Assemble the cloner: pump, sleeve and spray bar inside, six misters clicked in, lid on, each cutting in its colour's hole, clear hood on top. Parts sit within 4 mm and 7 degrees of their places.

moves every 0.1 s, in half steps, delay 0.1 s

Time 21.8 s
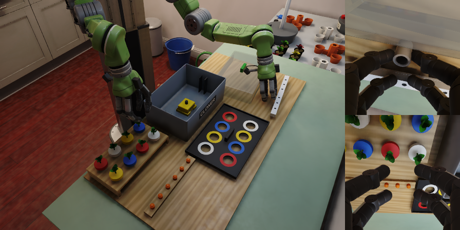C545 R465648397519598490550500587027t518478646i518521646m482521646r482479646e421602472 L595688459526593472540516590017t518517646i518484646m482487645r482513645e521635528

Rt500499501i500502501m500501501r500499501 Lt500489496i500515494m500508497r500492497
Rt500501500i500497500m500497500r500503500 Lm500506498
Rt500506499i500491498m500491498r500509498 L497482503
Rt500500501i500499500m500499500r500501500 L493454501499502501500
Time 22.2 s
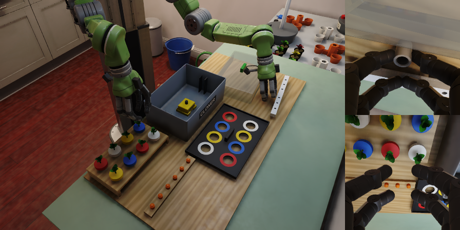C545 R465648397519598490550500587023t518480646i518519646m482519646r482481646e421602472 L595688459526593472540516590016t518516646i518485646m482494642r482506642e521635528

Ri500504501m500504501r500496501 L479428498499506501500
Ri500506502 L459412495500510500500
L442406492500514500500
L432406490501516501500
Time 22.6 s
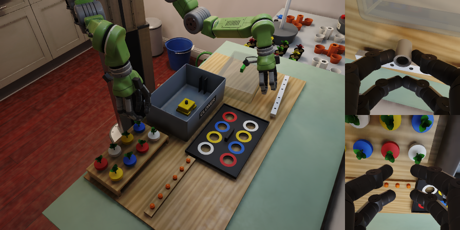C545 R465648397519598490550500587021t518481647i518518646m482517646r482483646e421602472 L592678459525592471543517589015t518516646i518485646m482494643r482506642e520634528

L422418488501520501500
L411434485501524501500
L401454484501526501500
L393472483501528501500
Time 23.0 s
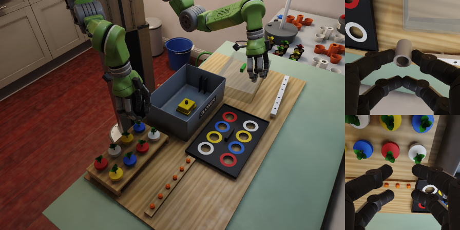C545 R465648397519598490550500587023t518481647i518520647m482519646r482481646e421602472 L578660457521592468553516583015t518516646i518485646m482494643r482506642e515632528

L387486483500530500500
L386496485499530501500
L387504483500530503500
L387508483501530501500
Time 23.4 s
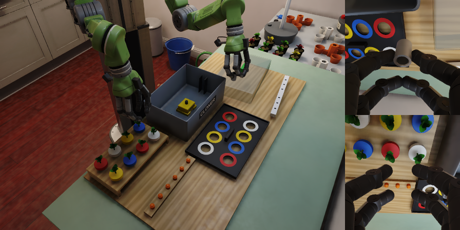C545 R465648397519598490550500587023t518481647i518520647m482519646r482481646e421602472 L552655452514592464571516569015t518516646i518485646m482494643r482506642e506633531

L390518483501528501500
L394528485499528501500
L397540485499528501500
L400550485499526501500
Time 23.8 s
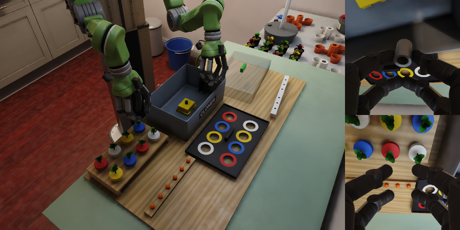C545 R465648397519598490550500587023t518481647i518520647m482519646r482481646e421602472 L530658448506593463583516553015t518516646i518485646m482494643r482506642e500636535

L411554488501524501500
L425550491501520501500
L449538493499514501500
L476522498
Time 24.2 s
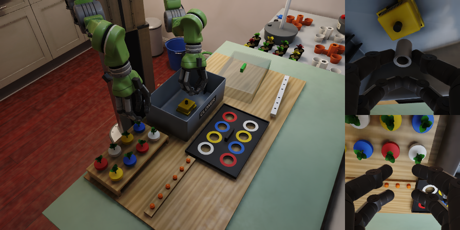C545 R465648397519598490550500587023t518481647i518520647m482519646r482481646e421602472 L511669445500593463591516538015t518516646i518485646m482494643r482506642e495639539

L493510501
L500502503
hold
hold
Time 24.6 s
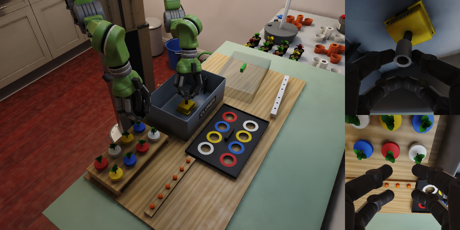C545 R465648397519598490550500587023t518481647i518520647m482519646r482481646e421602472 L507672445498593462592516536015t518516646i518485646m482494643r482506642e495640540

hold
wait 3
R501500504
hold
R500498503
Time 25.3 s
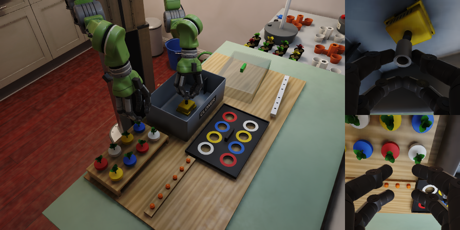C545 R465648397519598490550500587023t518481647i518520647m482519646r482481646e421602472 L508672445498593462592517536015t518516646i518485646m482494643r482506642e495640540

hold
hold
L499498501502500496500
L499498501503500494500
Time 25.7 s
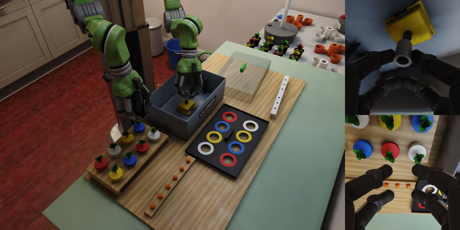C545 R465648397519598490550500587023t518481647i518520647m482519646r482481646e421602472 L508672445498593462592516536015t518516646i518485646m482494643r482506642e495640540

L497498503502500493500
L499500501502500493500
L499508501
L499518501
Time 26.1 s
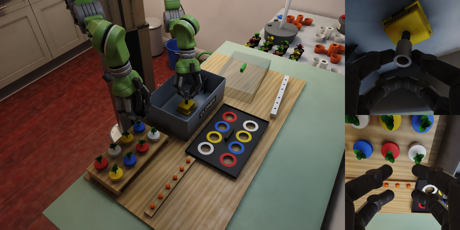C545 R465648397519598490550500587023t518481647i518520647m482519646r482481646e421602472 L507672445503593464593511536015t518516646i518485646m482494643r482506642e494640539

L500524503
L500524503
L500522503
L499518501
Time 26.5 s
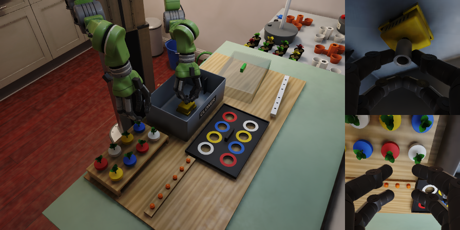C545 R465648397519598490550500587023t518481647i518520647m482519646r482481646e421602472 L507677445503593464593511536015t518516646i518485646m482494643r482506642e494641540

L500512503
hold
L500500503
hold
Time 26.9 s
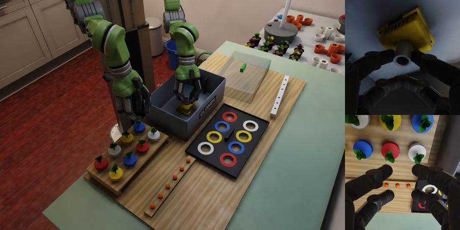C545 R465648397519598490550500587023t518481647i518520647m482519646r482481646e421602472 L507679445503593464593511536015t518516646i518485646m482494643r482506642e494641541

Lt500491497i500511497m500504499r500496499
Lt500497499i500504499m500501499r500499499
L500498503t500501500i500500499m500499500r500501500
Lt500502500i500499500m500499500r500501500
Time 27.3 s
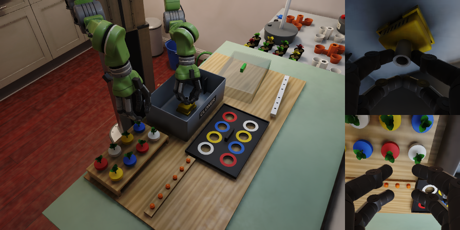C545 R465648397519598490550500587023t518481647i518520647m482519646r482481646e421602472 L507679445503593464593511536017t518516646i518484646m482493643r482507643e494641541

Lt500502500i500499500m500498500r500502500
L500498500t500502500i500498500m500498500r500502500
L500494500t500504500i500496500m500493501r500507501
L503472503500502500500i500496500m500490502r500510502
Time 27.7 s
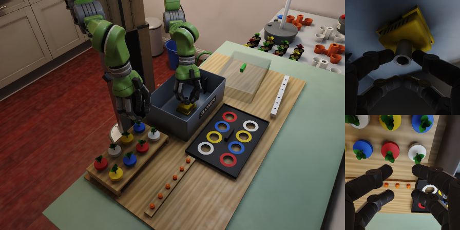C545 R465648397519598490550500587023t518481647i518520647m482519646r482481646e421602472 L507679445503593464593511536021t518519646i518482646m482492643r482509643e494641541

L511446506m500490503r500510503
L539436515504508502500m500492502r500508502
L567440524508516500500m500495502r500505502
L587448530508520500500i500499501m500497501
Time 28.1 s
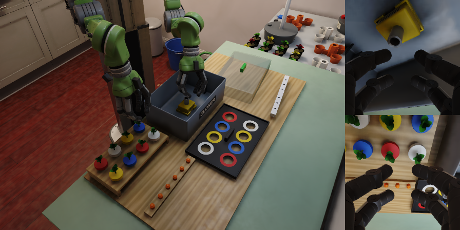C545 R465648397519598490550500587023t518481647i518520647m482519646r482481646e421602472 L513669447501594466594511532028t518522646i518478646m482480646r482520646e495639539

L597456532508520500500
L598464533510522499500m500499500r500501500
L600472535511522497500
L602482535511522497500
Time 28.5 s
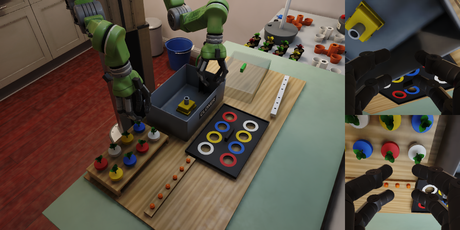C545 R465648397519598490550500587023t518481647i518520647m482519646r482481646e421602472 L532660453496596472598509518029t518522646i518477647m482478646r482522646e501634534

L602494535511524497500
L601504536510524496500
L600512535510524496500
Re501502499 L600520535509522495500e548470484
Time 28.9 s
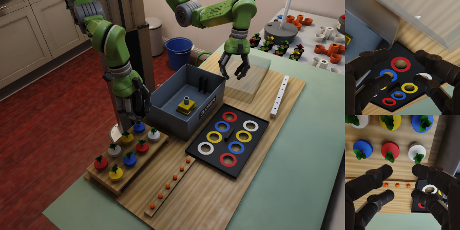C545 R465648397519598490550500587023t518481647i518520647m482519646r482481646e421602472 L554660461493598480600507502029t518522646i518477647m482478646r482522646e511627529

L598524533509522495500
L595530533509522495500
L595534533509522495500
L594536532507522493500
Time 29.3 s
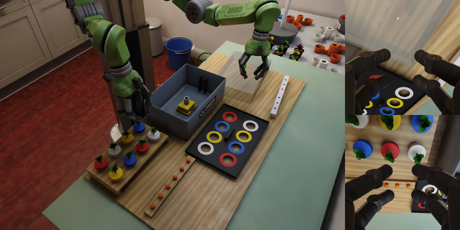C545 R465648397519598490550500587023t518481647i518520647m482519646r482481646e421603472 L572665467492599487599506488029t518522646i518477647m482478646r482522646e522621526

L594536532507522493500
L594536532507522493500
L594536532507522490500
L594536532507522490500
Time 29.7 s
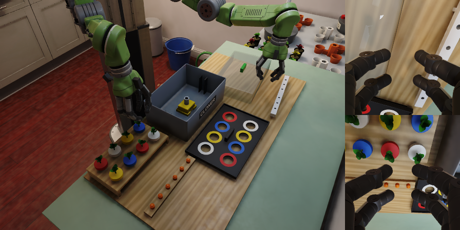C545 R465648397519598490550500587023t518481647i518520647m482519646r482481646e421603472 L595674474494600494595504470029t518522646i518477647m482478646r482522646e534617523

L591536532506522492500
L581530527506520492500
L566524523503516492500
L541514514502510493500
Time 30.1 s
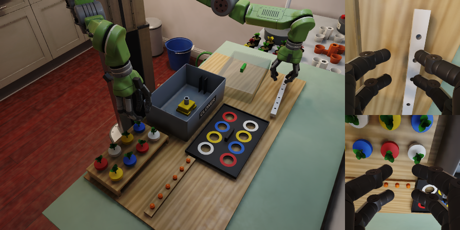C545 R465648397519598490550500587023t518481647i518520647m482519646r482481646e421603472 L612680480497600499591503458029t518522646i518477647m482478646r482523646e547611520

L517506506
L503500500500502497500
hold
L496498498
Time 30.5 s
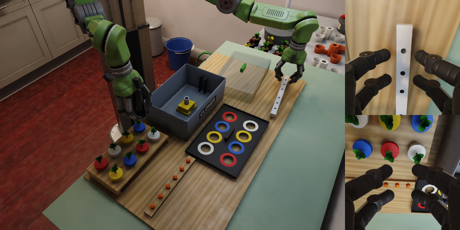C545 R465648397519598490550500587023t518481647i518520647m482519646r482481646e421603472 L618683482499600500588501453029t518522646i518477647m482478646r482522646e551608520

hold
hold
hold
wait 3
L496512501
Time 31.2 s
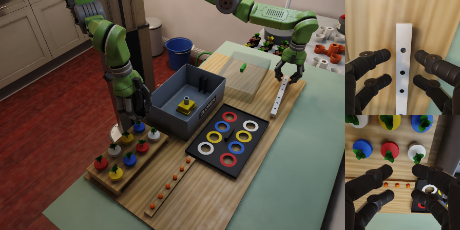C545 R465648397519598490550500587023t518481647i518520647m482519646r482481646e421602472 L618683482499600500588501453029t518522646i518477647m482478646r482522646e551608520

L497526500
L497530500
L499522501
L497512503
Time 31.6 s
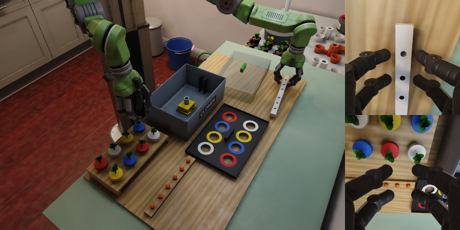C545 R465648397519598490550500587023t518481647i518520647m482519646r482481646e421602472 L618687482499600500588501453029t518522646i518477647m482478646r482523646e552609519

hold
hold
hold
hold
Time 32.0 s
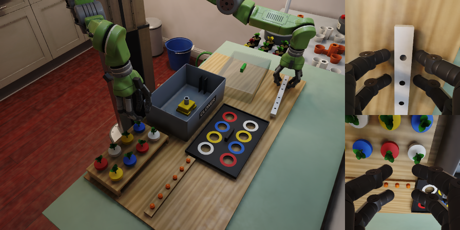C545 R465648397519598490550500587023t518481647i518520647m482519646r482481646e421602472 L618689482499600500588501453029t518522646i518477647m482478646r482522646e552609519

L499500501t500496500i500506499m500505500r500495500
Lt500490500m500510500r500489500
Lm500505500
Lt500496500i500504500r500495500
